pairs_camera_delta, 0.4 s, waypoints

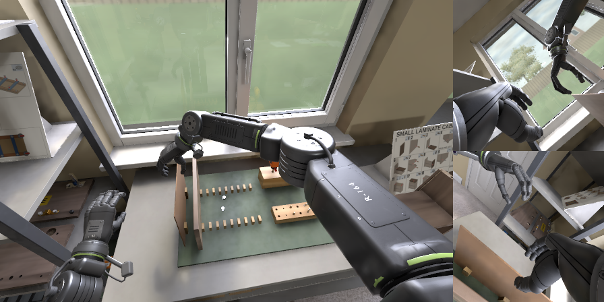R -172 71 631, 0 74 67, -99 9 -11, 40, tips 13 13 104, 18 66 105, 4 66 105, -10 66 102, -23 68 92. L -281 146 515, -6 -12 99, 4 99 12, 40, tips 13 -12 104, 18 -66 105, 3 -65 105, -11 -66 102, -23 -68 91. Base. Head -9 42. Camera 1479, 0 -74 -67

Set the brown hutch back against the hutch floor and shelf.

R: position x=+2 y=+58 z=+54 rotation rx=-0.2 ry=+0.1 rz=-0.1 grip=+1 thumb thumb_x=+0 thumb_y=+0 thumb_z=+0 index index_x=+0 index_y=+0 index_z=-1 middle middle_x=+0 middle_y=-1 middle_z=+0 ring ring_x=+0 ring_y=+0 ring_z=+0 little little_x=-1 little_y=+1 little_z=+0 | L: position x=+0 y=+0 z=+0 rotation rx=+0.0 ry=-0.1 rz=+0.1 thumb thumb_x=+0 thumb_y=+0 thumb_z=+0 middle middle_x=-1 middle_y=+0 middle_z=+0 ring ring_x=+0 ring_y=+0 ring_z=+0 little little_x=+0 little_y=+0 little_z=+0 | base forward=+0 left=+0 turn_left=+0.0
